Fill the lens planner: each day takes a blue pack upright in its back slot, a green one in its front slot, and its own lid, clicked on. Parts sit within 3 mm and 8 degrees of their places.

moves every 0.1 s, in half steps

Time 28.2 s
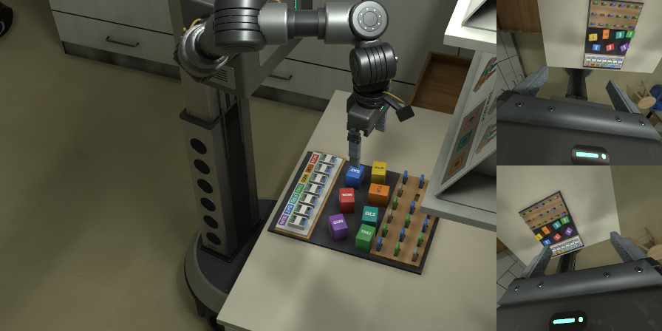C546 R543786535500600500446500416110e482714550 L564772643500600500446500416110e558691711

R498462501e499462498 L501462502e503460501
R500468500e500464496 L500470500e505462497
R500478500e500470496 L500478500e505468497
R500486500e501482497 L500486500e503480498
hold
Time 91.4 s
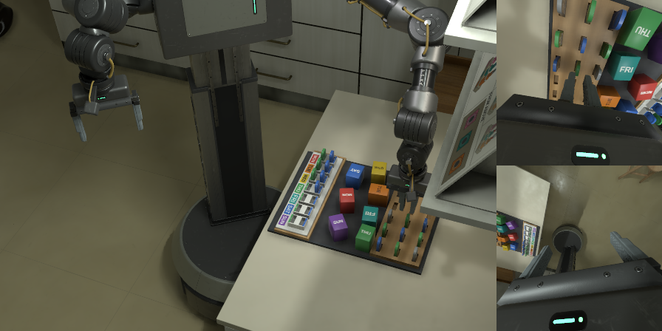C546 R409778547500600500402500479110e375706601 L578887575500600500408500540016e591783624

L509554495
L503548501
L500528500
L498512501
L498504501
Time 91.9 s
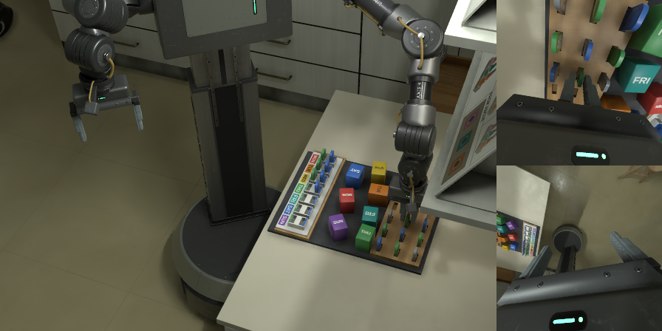C546 R409778547500600500402500479110e375706601 L579896574500600500408500540016e587789623

hold
hold
L500500500500500500484
hold
hold
hold
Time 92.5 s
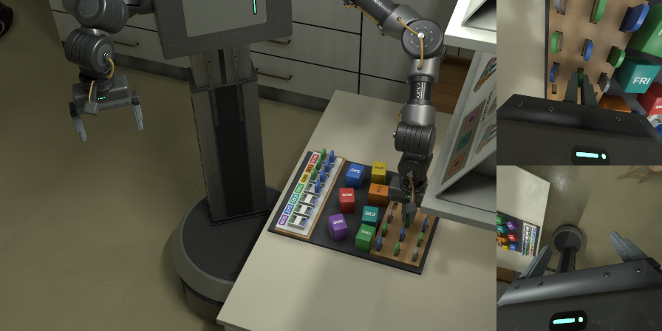C546 R409778547500600500402500479110e375706601 L579896574500600500408500540007e587790623

L500496500
L500482500
L500462500
L497440502
L490428506
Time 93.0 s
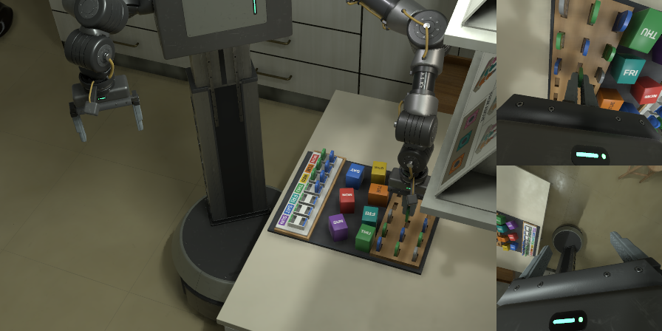C546 R409778547500600500402500479110e375706601 L578886575500600499408500540007e590784624

L473436518
L453454527e512468505
L434474538e505482502
L417490545e499494498
L410498549e491504492
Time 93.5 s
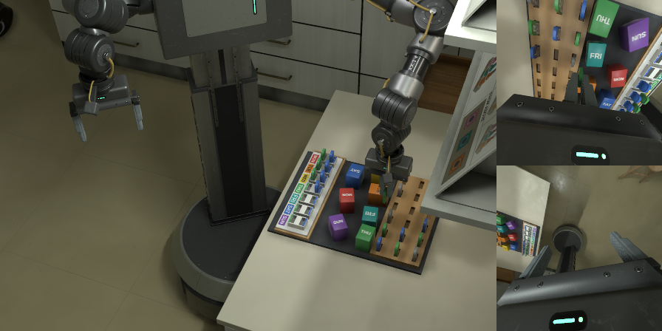C546 R409778547500600500402500479110e375706601 L562877584500600499408501540007e593777626

L409500550e486506487
L411500550
L410500551
L410500549
L410502549
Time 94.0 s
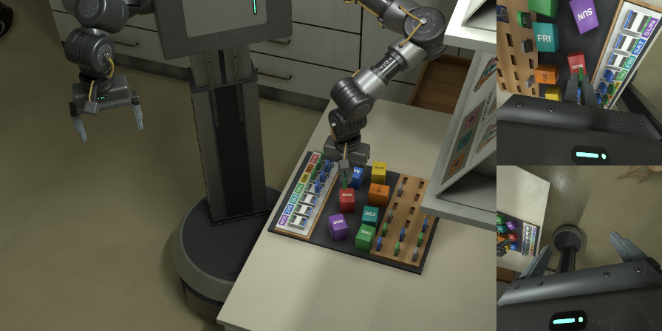C546 R409778547500600500402500479110e375706601 L537877597500600499408500540007e587780621

L411502550
L414500547
L424504541e444510465
L441514534
L462530522
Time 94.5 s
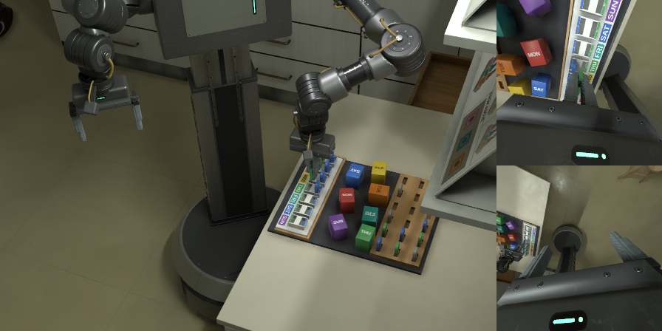C546 R408778547500600500402500479110e375706601 L517880608500600500408500540007e573785612

L481542511
L494540506
L500528500
L500514500
hold
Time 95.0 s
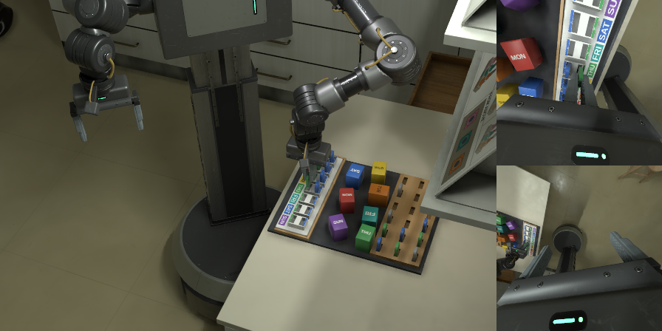C546 R409778547500600500402500479110e375706601 L516887608500600500408500540007e570792612

hold
hold
L502506499
L501514502
L501520502
